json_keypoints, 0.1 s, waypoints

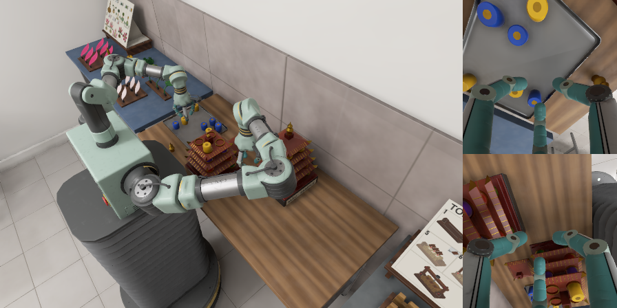R 428 -198 248, 0 0 -100, -71 70 0, 41, tips 0 -29 146, 25 14 147, -25 14 147. L 464 337 121, 0 0 -100, -44 -90 1, 41, tips 0 28 146, 25 -14 146, -25 -14 147. Base. Camera -65 -787 1118, 39 56 -73, 78 -63 -6
{"right": {"points": [428.4, -196.9, 368.2, 449.9, -219.1, 248.3, 406.3, -175.9, 248.2], "thumb": [0.0, -28.6, 146.4], "index": [24.8, 14.4, 146.8], "middle": [-25.2, 14.0, 146.6]}, "left": {"points": [465.1, 337.7, 240.6, 451.2, 309.8, 120.7, 477.8, 364.6, 120.4], "thumb": [0.0, 28.5, 146.5], "index": [24.9, -14.2, 146.5], "middle": [-24.5, -13.9, 146.7]}, "base": [0.0, 0.0, 0.000]}

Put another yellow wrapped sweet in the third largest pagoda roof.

{"right": {"points": [428.1, -198.7, 368.0, 449.7, -219.9, 247.9, 406.7, -176.6, 248.0], "thumb": [0.0, -28.3, 146.4], "index": [24.7, 14.4, 146.9], "middle": [-24.8, 13.7, 146.8]}, "left": {"points": [481.2, 404.4, 203.7, 469.1, 377.6, 83.5, 494.6, 432.3, 83.9], "thumb": [0.0, 28.7, 146.5], "index": [25.1, -14.2, 146.4], "middle": [-24.8, -14.2, 146.8]}, "base": [0.0, 0.5, 0.000]}
